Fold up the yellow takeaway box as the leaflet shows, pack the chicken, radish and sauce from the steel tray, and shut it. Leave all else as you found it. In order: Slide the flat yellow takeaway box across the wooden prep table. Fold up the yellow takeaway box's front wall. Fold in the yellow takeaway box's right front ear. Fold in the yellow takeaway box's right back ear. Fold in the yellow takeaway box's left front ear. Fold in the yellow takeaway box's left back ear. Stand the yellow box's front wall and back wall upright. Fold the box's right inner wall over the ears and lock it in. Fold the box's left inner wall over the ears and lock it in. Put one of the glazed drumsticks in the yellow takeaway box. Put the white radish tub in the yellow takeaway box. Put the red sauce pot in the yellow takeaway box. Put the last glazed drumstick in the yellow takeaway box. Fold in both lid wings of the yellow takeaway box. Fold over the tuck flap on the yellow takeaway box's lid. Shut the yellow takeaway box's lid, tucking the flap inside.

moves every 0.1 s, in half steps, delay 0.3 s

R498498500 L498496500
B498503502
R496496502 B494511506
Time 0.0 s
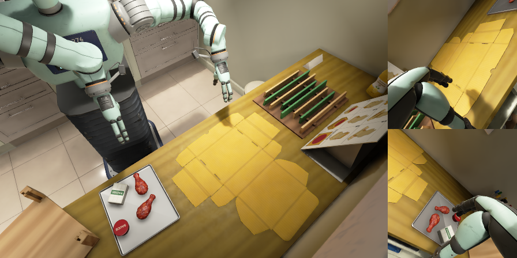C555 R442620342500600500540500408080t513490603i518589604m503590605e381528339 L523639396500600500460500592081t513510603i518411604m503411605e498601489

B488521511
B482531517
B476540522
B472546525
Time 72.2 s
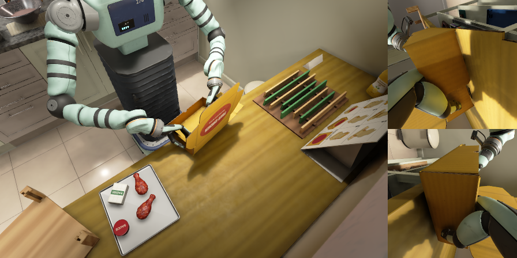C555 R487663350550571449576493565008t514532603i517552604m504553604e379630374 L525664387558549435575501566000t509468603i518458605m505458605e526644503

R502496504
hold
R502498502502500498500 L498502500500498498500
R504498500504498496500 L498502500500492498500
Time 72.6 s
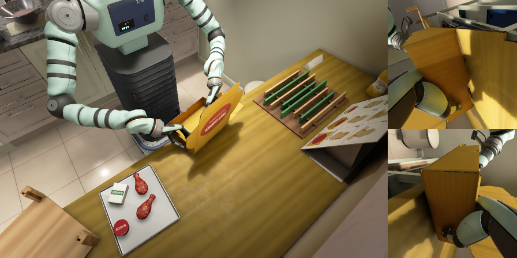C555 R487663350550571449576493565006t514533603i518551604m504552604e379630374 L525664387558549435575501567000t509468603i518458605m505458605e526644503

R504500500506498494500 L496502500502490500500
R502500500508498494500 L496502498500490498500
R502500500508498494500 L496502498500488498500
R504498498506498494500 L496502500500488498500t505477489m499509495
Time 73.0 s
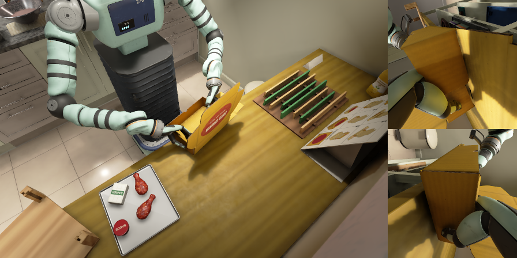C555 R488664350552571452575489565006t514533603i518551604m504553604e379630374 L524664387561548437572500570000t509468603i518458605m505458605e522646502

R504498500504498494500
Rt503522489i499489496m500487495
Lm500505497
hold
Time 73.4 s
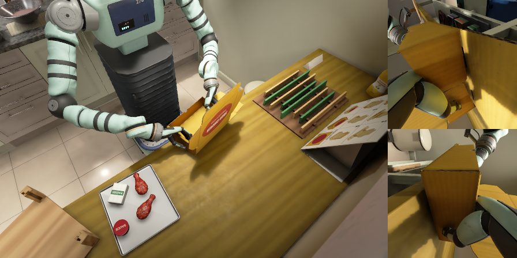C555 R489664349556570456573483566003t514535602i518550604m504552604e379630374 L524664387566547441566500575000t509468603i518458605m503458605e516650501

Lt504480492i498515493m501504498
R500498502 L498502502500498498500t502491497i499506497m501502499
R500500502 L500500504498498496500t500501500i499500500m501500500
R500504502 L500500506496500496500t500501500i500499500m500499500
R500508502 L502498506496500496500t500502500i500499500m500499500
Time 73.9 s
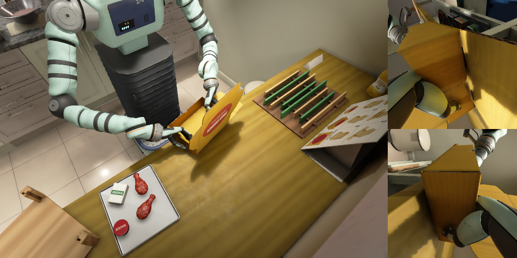C555 R489664350556570456573483566003t513534602i518549604m503552605e379631375 L524664387566547442566500575000t509467603i518458605m503458605e516650501

R500508502500500502500 L502498502500500498500t500502499i500498499m499498499
R498508500 L498498500504500504500t500504500i500495500m499495500
R500508500 L498498498504500504500t502509501i500488500m500489500
R500508498500500500500 Lt503508501i500490500
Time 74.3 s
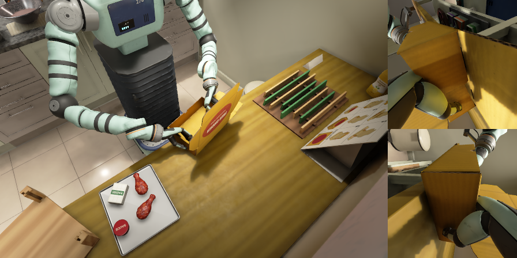C555 R489666350556570456573483566003t513535602i518549604m503552605e380631375 L524663388567545441566500575002t509470604i518456606m503456605e515651502

Lt503504501
R502506498500498502500 Lt502500500
Lt501499500
hold
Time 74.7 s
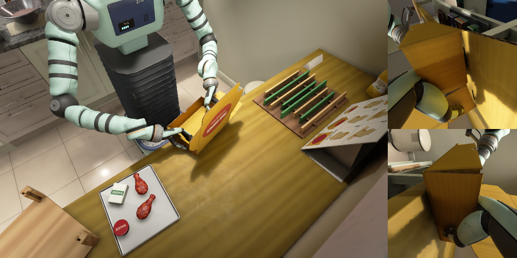C555 R489666350557570456573483567002t512535602i518549604m503552605e380631375 L524663388566548442566500575019t511478604i518446605m503446605e516650501

hold
Rt506523488i499490496m501487494
hold
L502498500
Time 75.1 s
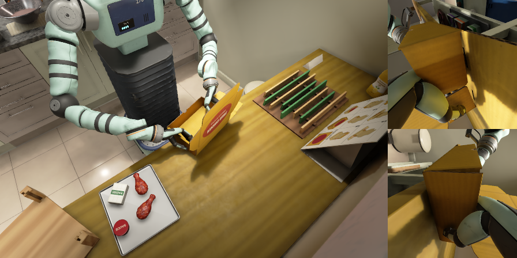C555 R489666349557570457572483567002t512535602i518549604m503552605e380631375 L524663388566547442566500575020t512477604i518444605m503445605e516650501

L504498500
hold
hold
R500510500 L498496496502498502500
R500514500t506518492i499493498m501489495 L496494494502498504500
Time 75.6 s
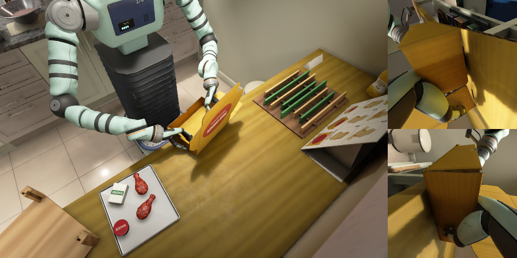C555 R489666349557570457572483567002t512535602i517549604m503552605e380631375 L524663387566547442566500575020t512477604i518444605m503445605e516650501

R500516498t505515493i500495498 L494486494502500504500
R502520498t503513495i500494498m500493498 L492476498
R502522498t502511496i500494498 L494460506502500502500e504498494
R500524498t503510496i500495498m500494498 L498446514e508496498
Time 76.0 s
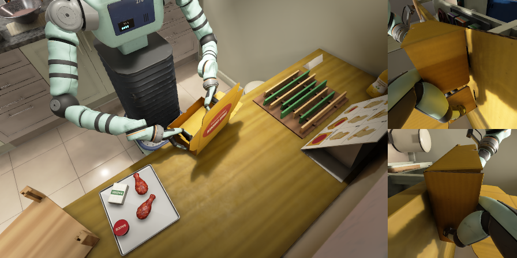C555 R489666349557570457572483567003t512535602i517549604m504552605e381631375 L524663387566549443565500576020t512477604i518444605m503445605e516650500

R502526498t503509497i500496499m500494498 L501444518
R502528498498500500500 L498452516
Rt504508497i500497499 L500472510
hold
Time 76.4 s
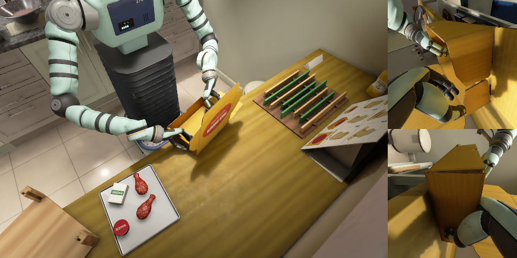C555 R489667350556571457572483567003t510535602i517549604m504552605e381631375 L522653389565551444565500576020t512477604i518444605m503445605e517649499

hold
Rt504508498
Ri500498499 L500498496
hold
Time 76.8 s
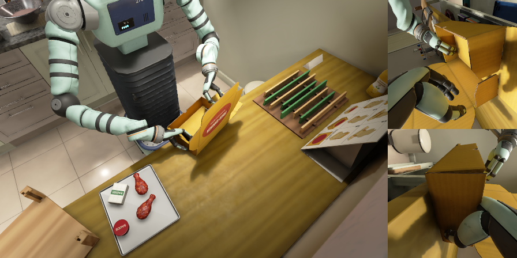C555 R489667350555572458573483566004t509534602i517549604m503552605e382631375 L522648391565550444565500576020t512477604i518444605m503445605e519648500

R500518498496500498500t502504499i500499500m500497500 L500494502500498504500t500506500i500494500m501493500
R500504500498500500500t500500499i500499500m500499500 L502488508500496512500t500511500i500488500m501488500
R500496500t500499500i500501500m500501500 L505486518501488528500t500516500i500484500m500485500
R500496500t500498500i500502500m500502499 L503488534499480548500t500515500i500485500m500485500
R498494502498500498500t500498500i500503500m500502499 L503494548498476560500i500491500
R498494502t500497500i500503500m500503500 L504498552498474564500m500495500
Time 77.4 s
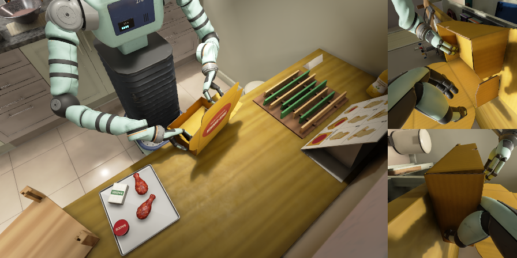C555 R489667350554573459573483566005t509533602i518550604m503552606e381630374 L523647392563555446563505577036t512484604i518436605m504436605e518649500

Rt502489501i500509501m500508500 L506500552500474564500
Rt503487501i500510501m500509500 L505504550500474564500e469514527
Rt503488501m500506500 L507506550500474564500e467514529
Rt502493501 L507504550500474564500
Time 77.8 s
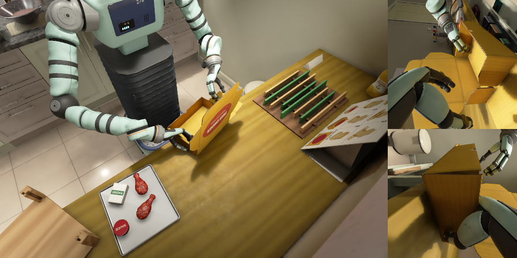C555 R489666349555573459573483566010t509531603i518552604m503555605e381630374 L523647401544577454543527586059t512496604i518425605m503425605e513652505

R498496502 L507504550500472564500
L508508552500472564500
Ri500501500 L508508552500474564500
L506508552500474564500e473500539
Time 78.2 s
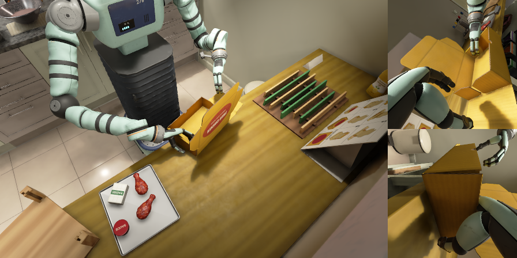C555 R489666349555573458573483567033t512517604i518562605m503563605e381630374 L523649414506591459503541591060t512497604i518425605m503425605e506655515

L506508552500474564500e469500539
L506510552500474564500e471498541
L505508546500478556500e475498537
L503506536499482542500
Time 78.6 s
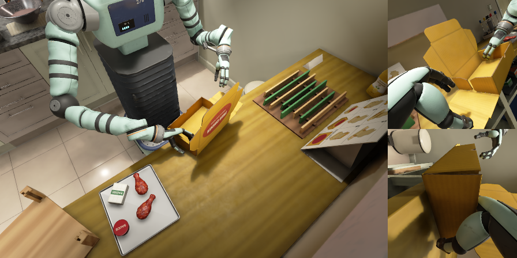C555 R489666349555572458573483567034t512516604i518563605m503563605e381630374 L524650425470584456465533587060t512497604i518425605m503425605e499655524

L501504522499490526500
L500500510500496512500
hold
L498498500
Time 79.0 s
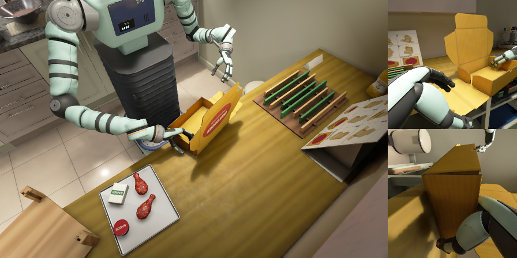C555 R489666350555572458573483567034t512516604i518563605m503563605e381630374 L524652433449569449443517580060t512497604i518425605m503425605e495654530

hold
hold
hold
R498498502 L496498502
hold
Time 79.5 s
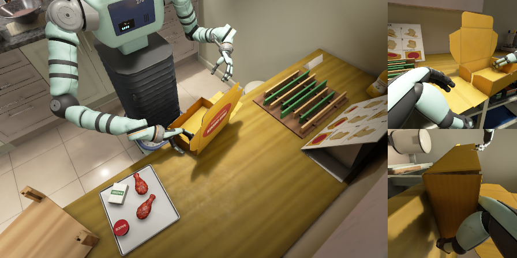C555 R489666349555572458573483567034t512516604i518563605m503563605e381630374 L524652434446566448441513579060t512497604i518425605m503425605e495654531

R498496502
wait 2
R498494502 L502512506
R496488502 L504532510
R490470508 L508554516
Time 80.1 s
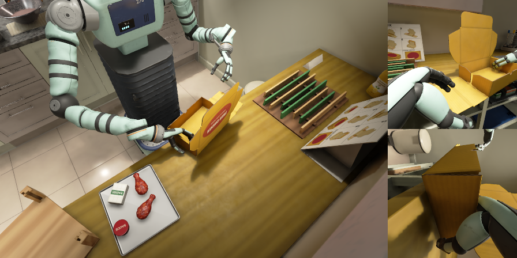C555 R489666350555572458573483567034t512516604i518563605m503563605e381630374 L524652434446566448441513579060t512497604i518425605m503425605e494654531

R484452514500500502500 L513572518e468506499
R481440525502502504500 L510580514e468508489
R485436530508506506500 L504578506e474508487
R505454532520516511500 L498560500
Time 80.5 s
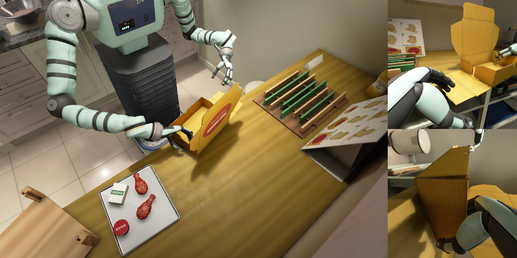C555 R487660351554573458573484566034t512516604i518563605m503563605e378628372 L526664437446566448441514579060t512497604i518425605m503425605e489655532

R527476533531526519500 L496540494
R539488535535530525500 L498520496
R545494535537530527500
R545496533539532525500
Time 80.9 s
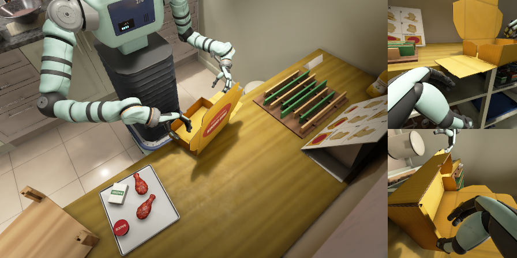C555 R488651358542583463582483555034t512516604i518563605m503563605e379623369 L526678437446566448441514579060t512497604i518425605m503425605e485656530

R541498533537532525500
R537508529533528523500 L498496500
R531522523529522517500
R516548514516514510500
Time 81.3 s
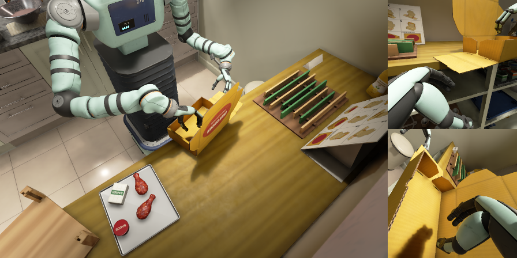C555 R496652365520596479594488532034t512516604i518563605m503563605e392620367 L526679437446566448441513579060t512497604i518425605m503425605e485656529

R504568506506506504500
R498560504
R498542502
R498526500
